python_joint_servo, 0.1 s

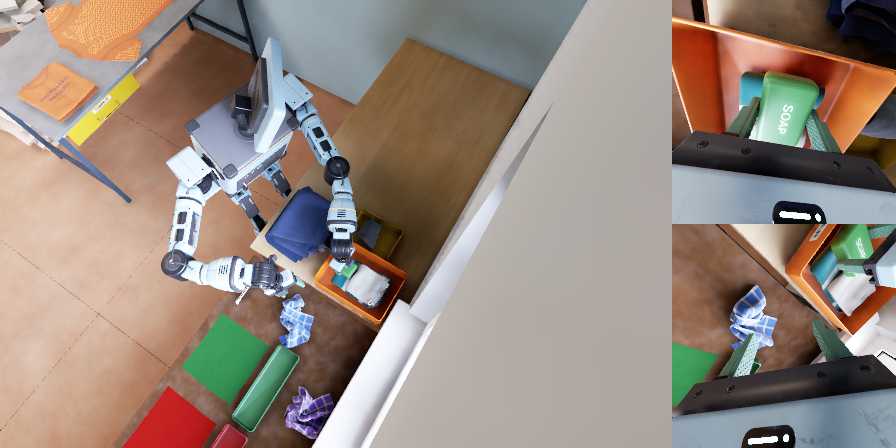R joints 107 52 -77 96 87 -76 66, 578 -251 204, 26 26 -93, 33 88 34, 77. L joints 104 -8 -87 37 79 -85 59, 616 -22 87, 3 1 -100, -23 97 0, 63. Torso joints 439. Base. Camera 1000 -356 1725, -30 25 -92, 68 73 -3
right.servo_j([1.863, 0.899, -1.351, 1.675, 1.523, -1.333, 1.150])
right.gripper.move(0.077)
left.servo_j([1.809, -0.147, -1.513, 0.650, 1.379, -1.480, 1.031])
left.gripper.move(0.063)
torso.move(0.439)
base.move(0.000, 0.000, 0.000)

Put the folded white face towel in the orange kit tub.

left.servo_j([1.801, -0.149, -1.515, 0.645, 1.373, -1.471, 1.030])
left.gripper.move(0.053)
